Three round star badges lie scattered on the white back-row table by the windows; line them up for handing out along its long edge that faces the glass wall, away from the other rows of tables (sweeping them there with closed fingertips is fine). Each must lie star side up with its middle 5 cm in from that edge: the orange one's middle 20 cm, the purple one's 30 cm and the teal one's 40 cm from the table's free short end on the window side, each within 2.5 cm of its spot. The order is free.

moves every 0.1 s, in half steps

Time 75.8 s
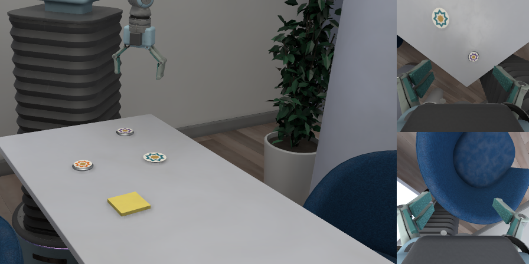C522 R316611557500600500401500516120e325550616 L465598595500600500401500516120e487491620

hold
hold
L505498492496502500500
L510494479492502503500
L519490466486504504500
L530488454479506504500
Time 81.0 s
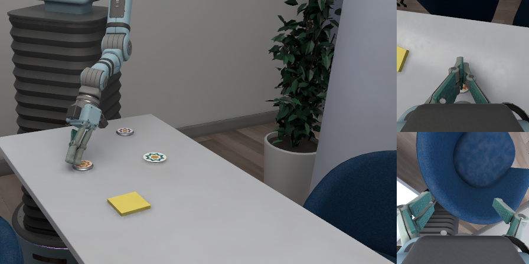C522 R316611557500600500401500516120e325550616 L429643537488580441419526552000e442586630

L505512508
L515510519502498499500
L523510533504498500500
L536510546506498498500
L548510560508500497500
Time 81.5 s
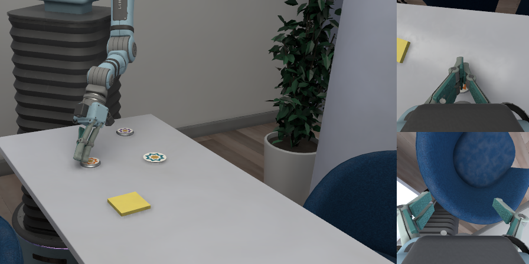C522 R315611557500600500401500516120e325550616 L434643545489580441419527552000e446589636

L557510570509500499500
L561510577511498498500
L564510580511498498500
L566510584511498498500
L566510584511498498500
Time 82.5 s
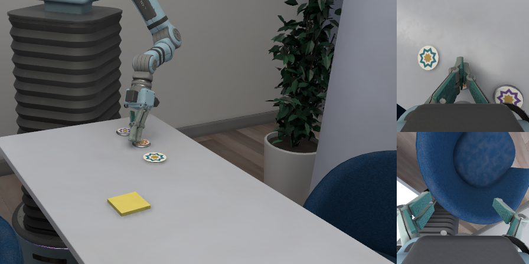C522 R315611557500600500401500516120e325550616 L466643586495588452419524553000e480584670

L566510584516498495500
L566510581517498494500
L561510577517498494500
L554508570515500493500
L541508552513500494500
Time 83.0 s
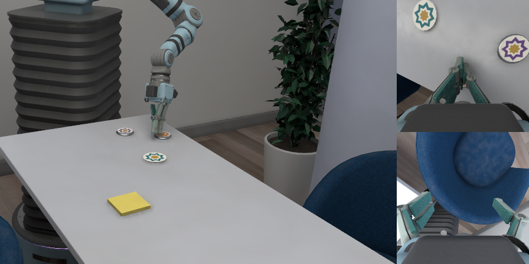C522 R316611557500600500401500516120e325550616 L480644605499592462419522555000e498567678

L528508537
L520506523508498497500
hold
hold
hold
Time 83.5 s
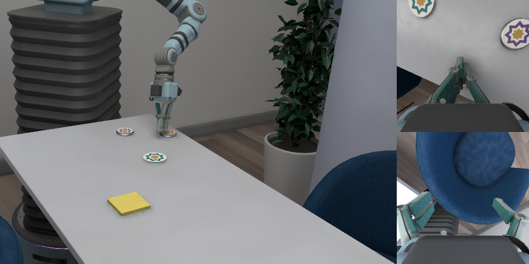C522 R315611557500600500401500516120e325550616 L483644608501594465419521555000e501562678

L503490501500500500500
L498482501
L484480498499502503500
L467482497
L446482497499504506500
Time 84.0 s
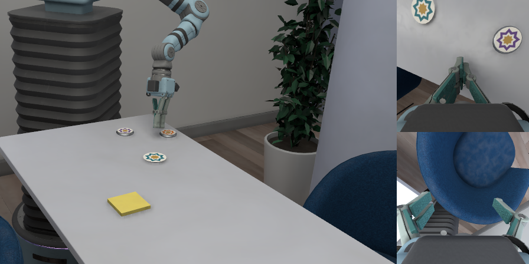C522 R316611557500600500401500516120e325550616 L479640608499594465420520556000e502560677

L426482495495504508500
L412484497494504509500
L407488500495504510500
L408498505496504512500
L413510506498502511500
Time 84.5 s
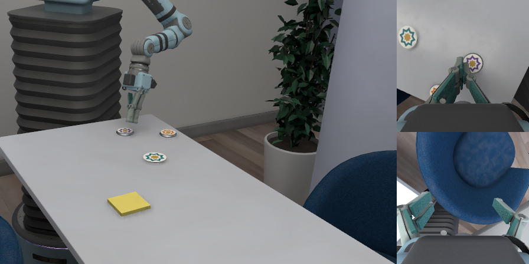C522 R316611557500600500401500516120e325550616 L456638608491592461420516558000e489575684

L425520505498502508500
L444522505498502508500
L467516504
L485508503
L496502500
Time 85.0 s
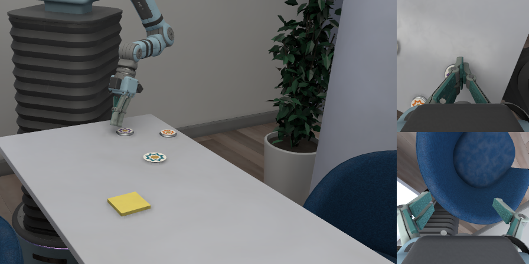C522 R316611557500600500401500516120e325550616 L445641609487591460420514558000e473584688

hold
hold
L500504500
L501510497500498500500
L501512497
L502512499
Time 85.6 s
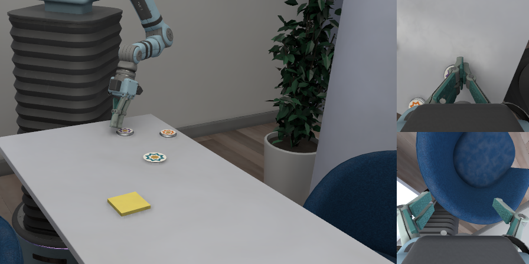C522 R316611557500600500401500516120e325550616 L446643608487591460419513558000e472585688

L503510498
L510508494
L521508484501500497500
L535508473500498496500
L548508460500498496500
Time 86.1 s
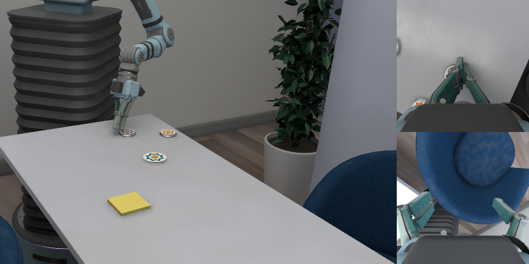C522 R315611558500600500401500516120e325550616 L449644606489591460419515557000e474585685

L561508451500496496500
L501500497500500500510
L501500497500500500505
hold
hold
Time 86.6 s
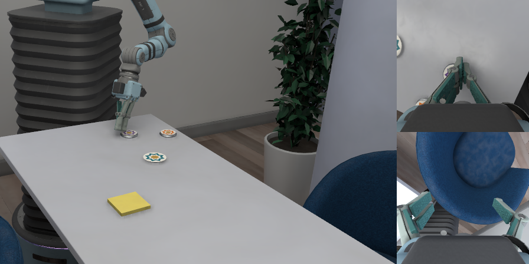C522 R316611557500600500401500516120e325550616 L450644605489591460419515557000e475585685

hold
L502502499
L509504496
L520506490501498497500
L531506482
L545506474501498497500
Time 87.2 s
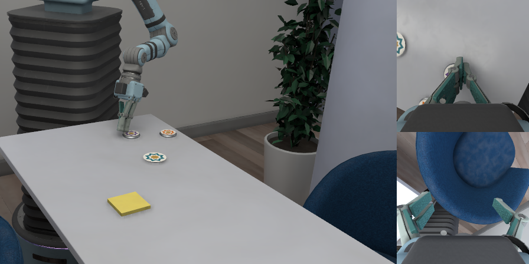C522 R315611557500600500401500516120e325550616 L453644603490591460419516556000e477583683

L557508463500496496500
L566508458500496496500
L574508457500496496500
L581508460501494497500
L586508464501492497500
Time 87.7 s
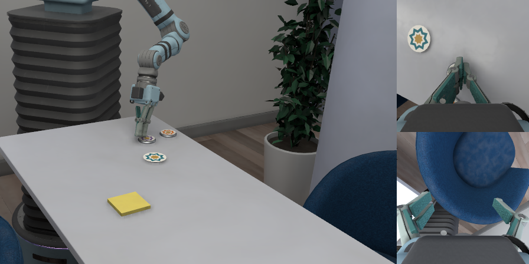C522 R315611557500600500401500516120e325550616 L469644594494592461417518554000e488577673

L587508473500492496500
L589508483501492494500
L585508495504492495500
L574508505504494495500
L560508511502496496500
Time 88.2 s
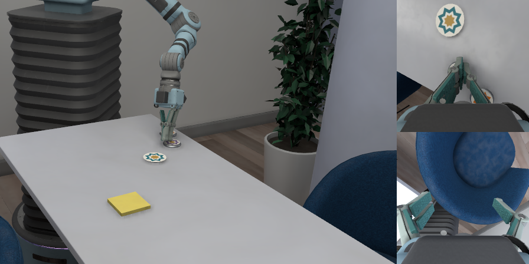C522 R315611557500600500401500516120e325550616 L490644591499593463415519549000e497569668

L543508511502496496500
L526508507
hold
L507508503
hold
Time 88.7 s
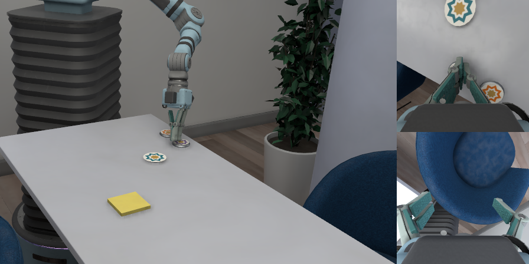C522 R315611557500600500401500516120e325550616 L495644592502593463414520548000e499566668

hold
L503490501
L502480499
L496478486498500501500
L487482473497500502500
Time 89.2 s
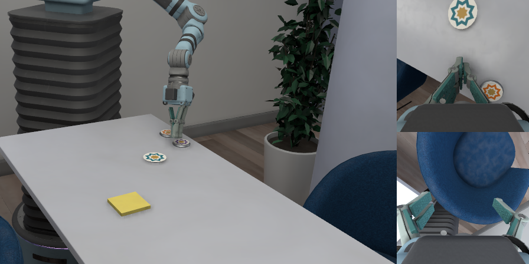C522 R316611557500600500401500516120e325550616 L495641590501593463414520547000e501563667

L477480453494500502500
L469480437492500503500
L463484428492498505500
L460490423490498506500
L458502424489498505500
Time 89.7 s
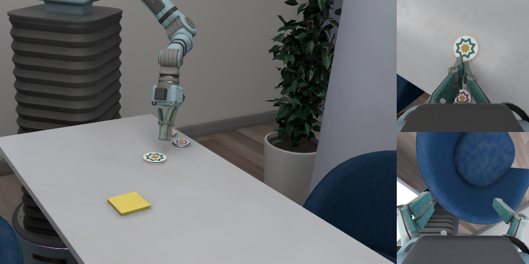C522 R316611557500600500401500516120e325550616 L487637573498590457413520545000e493573658

L459514429491498504500
L463522443492498503500
L470522460494498502500
L479518475
L488510489
